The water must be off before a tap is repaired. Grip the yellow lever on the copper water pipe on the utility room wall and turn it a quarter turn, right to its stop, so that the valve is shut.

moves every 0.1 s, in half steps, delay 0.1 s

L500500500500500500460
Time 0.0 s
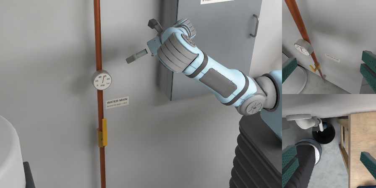C532 R692721668500600500596500527120e691682611 L502665583442563552567500574120e524619494

L496514502502500502460
L492536506504498506460
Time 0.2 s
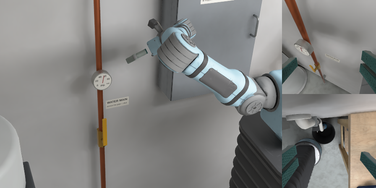C532 R692721668500600500596500527120e691682611 L502666583442562552567500574108e523620494

L485560509507498510460
L479578511509496515465
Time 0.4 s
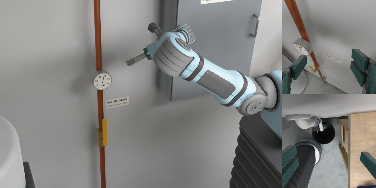C532 R692721668500600500596500527120e691682611 L501672584439559553566501575069e519627496

L477586511513496517500
L480590507515496517500
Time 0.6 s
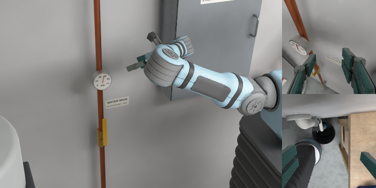C532 R692721668500600500596500527120e691682611 L498680585435553555565501576055e513638499

L482586503515496517500
L484584497517496517500
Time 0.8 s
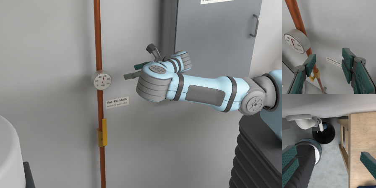C532 R692721668500600500596500527120e691682611 L495692586431544557564501577055e509651500

L487580491517498515500
L485578485517500515500e501580480
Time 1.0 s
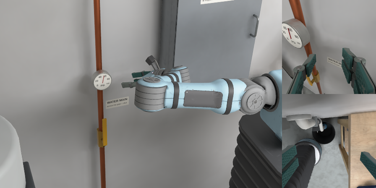C532 R692721668500600500596500527120e691682611 L494698585429538559564499577055e508661500

L479576479517502515500e505558478
L477576475517506515500e510552469
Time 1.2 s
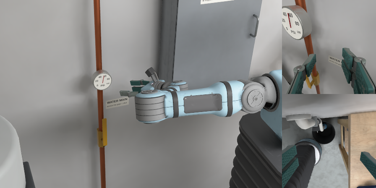C532 R692721668500600500596500527120e691682611 L492706583427530562564498577055e509667497

L474576468517510515500e512542463
L474572462515514513500e519544455
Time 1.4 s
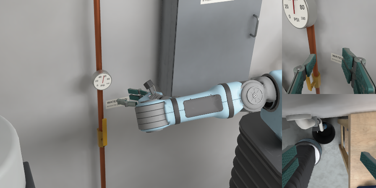C532 R692721668500600500596500527120e691682611 L489714580428521566567496574055e510673494

L472570458511518513500e517528459
L469566456509524511500e514516465
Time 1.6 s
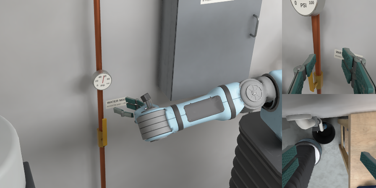C532 R692721668500600500596500527120e691682611 L486721576431515571571496570055e512676488

L464562460504530508500e507500480
L462552466500532504500e503494490
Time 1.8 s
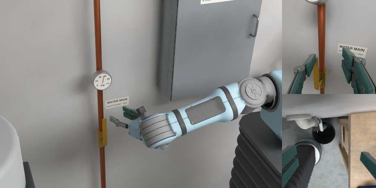C532 R692721668500600500596500527120e691682611 L483727571439510578579497562055e513677486

L462546472494532502500
L461538480490532497500
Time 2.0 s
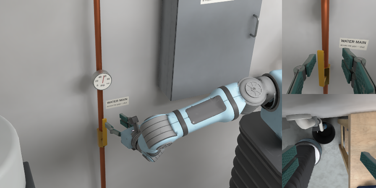C532 R692721668500600500596500527120e691682611 L479732568448511585585499552055e514677485

L467530486488528497500
L472520492488522497500
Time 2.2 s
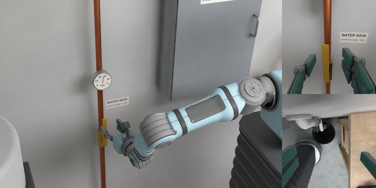C532 R692721668500600500596500527120e691682611 L475735566459515590591500542055e513676485

L484510497492514498500
hold
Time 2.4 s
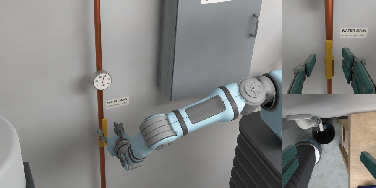C532 R692721668500600500596500527120e691682611 L473737566464518592593500536055e513677485

hold
L500500502
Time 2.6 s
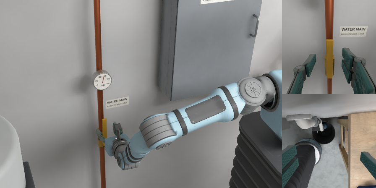C532 R692721668500600500596500527120e691682611 L473737566465519592593500536055e513677485

hold
L498498504
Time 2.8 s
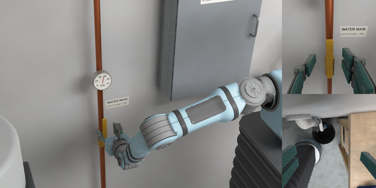C532 R692721668500600500596500527120e691682611 L473737566464519592593500536055e514677485

L495498518
L490498533
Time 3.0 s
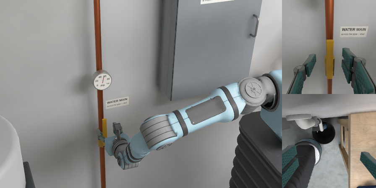C532 R692721668500600500596500527120e691682611 L472737568464519592593500536055e514678485

L486498539
L486498537498500500485
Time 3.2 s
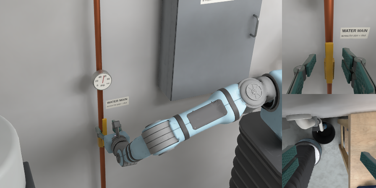C532 R692721668500600500596500527120e691682611 L471736572464518592593500536055e516684484

L490500529
L493500522
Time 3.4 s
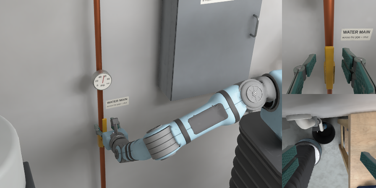C532 R692721668500600500596500527120e691682611 L470736575464519591593501536045e517687485

hold
hold
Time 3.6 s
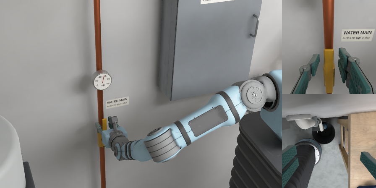C532 R692721668500600500596500527120e691682611 L469736577464519591593501536040e517688485

hold
L500498500500500500460
hold
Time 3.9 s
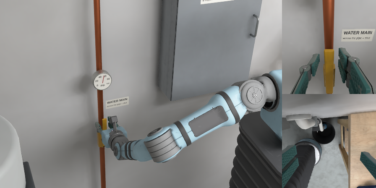C532 R692721668500600500596500527120e691682611 L469736576464519591593501536039e517688485

hold
hold
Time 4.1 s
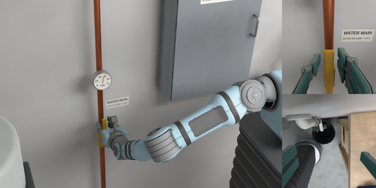C532 R692721668500600500596500527120e691682611 L469736577464519591593501536021e517688485

L500500500
hold
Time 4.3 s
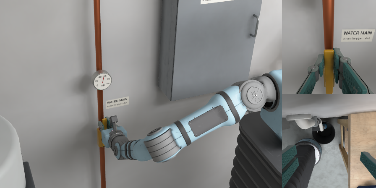C532 R692721668500600500596500527120e691682611 L469736577465519591593500536017e517688485

hold
hold
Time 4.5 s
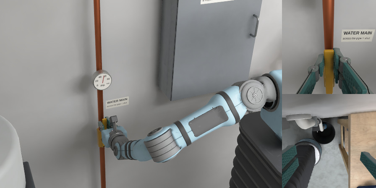C532 R692721668500600500596500527120e691682611 L469736577465519591593500536016e517688485

L510500503495500512500
L522502507490500525500
L529504510488500535500
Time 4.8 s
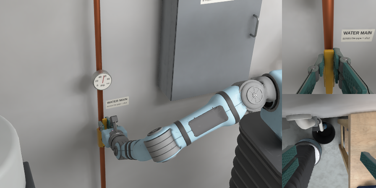C532 R692721668500600500596500527120e691682611 L470736577463519591593506537017e517688485

L531506512486502537500
L531508512486502537500
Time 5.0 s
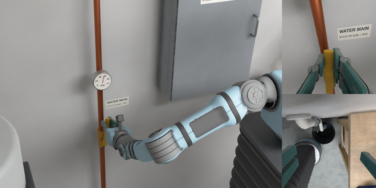C532 R693721668500600500596500527120e691682611 L473737578460519590591519537017e518690484

L531510512486504539500
L531514512486504539500
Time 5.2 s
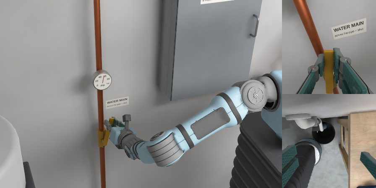C532 R692721668500600500596500527120e691682611 L476738579457518588587533536016e520693483

L529516512486504539500
L529518510484504539500
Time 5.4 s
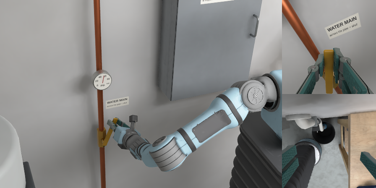C532 R693721668500600500596500527120e691682611 L479739580455517587582546534017e523698483

L527520510484504539500
L525522510484504539500
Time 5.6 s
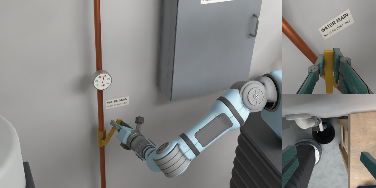C532 R692721668500600500596500527120e691682611 L482741582453515587575559530017e526703482

L523524509486504539500
L522526507486504539500
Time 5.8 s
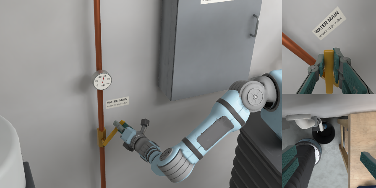C532 R692721668500600500596500527120e691682611 L485743583451514586566570526017e530708483

L522528507483502541500
L518530507484502539500
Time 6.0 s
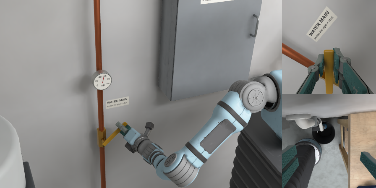C532 R692721668500600500596500527120e691682611 L487746583450511586556580522017e534713484

L516530505484500539500
L514530505486500539500
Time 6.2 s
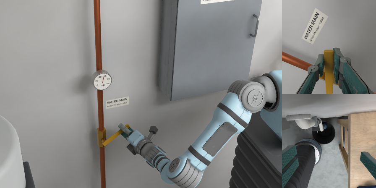C532 R692721668500600500596500527120e691682611 L489749584449509586544588517017e538717485

L512532505484500539500
L508534502483500541500
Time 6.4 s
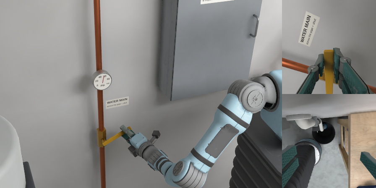C532 R692721668500600500596500527120e691682611 L490752585448506585531594512017e542721487

L506534502484498539500
L502534500484498539500
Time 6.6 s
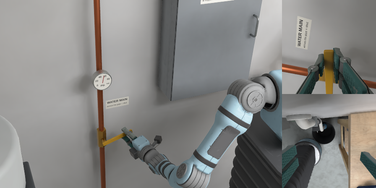C532 R692721668500600500596500527120e691682611 L491755585448503585518598507017e544723490

L500534500484498539500
L498530500486498535500
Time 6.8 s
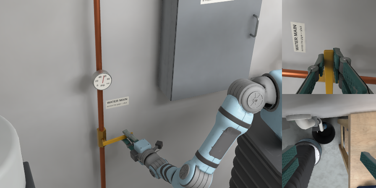C532 R692721668500600500596500527120e691682611 L491758585448500585505600503017e547725493

L498524500488496527500
L498520498487498519500
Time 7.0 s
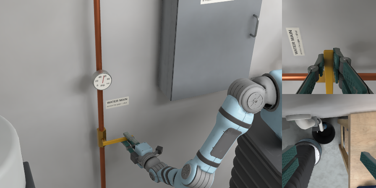C532 R692721668500600500596500527120e691682611 L491760585448497585497600501017e547727495

hold
hold
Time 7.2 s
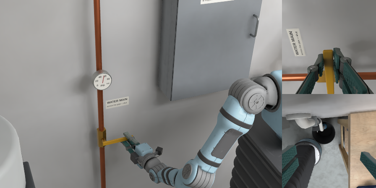C532 R693721668500600500596500527120e691682611 L491760585448497585494600499018e547727496

hold
L498510498496498500540
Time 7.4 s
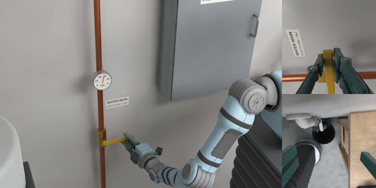C532 R693721668500600500596500527120e691682611 L491760585448497585493600499018e547727496

L500502498501498488540
L500498496503498490540
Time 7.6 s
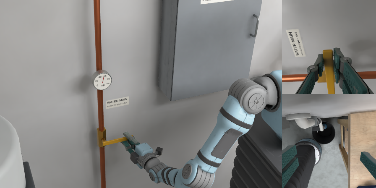C532 R693721668500600500596500527120e691682611 L491761585448499585496600499024e547726494

L502494492500498498540
L514498473500500502500
